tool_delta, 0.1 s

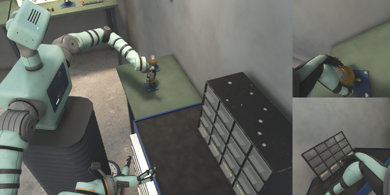R -44 765 430, 46 20 87, 89 -3 -46, 81, tips 13 -10 103, 18 89 104, 3 90 105. L -6 1001 1146, 1 100 0, -46 0 -89, 60, tips 12 -3 105, 20 -75 105, 5 -76 105. Base. Camera 1069, -3 71 70, 100 4 0

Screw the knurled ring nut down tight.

R500500500 L500500500500500500490t501495500i500505500m500505500 B500500500
